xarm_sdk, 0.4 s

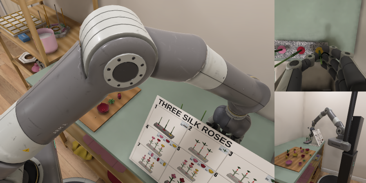R 740 -82 122, 19 4 -98, 44 -89 5, 9, tips 0 -17 175, 30 14 178, 0 15 178, -30 13 177. Camera 268 -271 764, 31 60 -74, 91 -42 3
arm.set_servo_cartesian([739.8, -81.8, 122.2, 177.0, -11.1, 27.0])
arm.set_gripper_position(48)
arm.move_thumb(0.0, -16.6, 175.2)
arm.move_index(30.3, 13.9, 177.6)
arm.move_middle(0.0, 15.2, 178.1)
arm.move_ring(-30.3, 13.0, 177.4)

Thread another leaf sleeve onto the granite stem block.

arm.set_servo_cartesian([739.7, -82.0, 123.1, 177.0, -11.1, 27.0])
arm.set_gripper_position(30)
arm.move_thumb(0.0, -14.7, 174.5)
arm.move_index(30.3, 14.4, 178.0)
arm.move_middle(0.0, 14.3, 178.1)
arm.move_ring(-30.3, 12.9, 177.5)
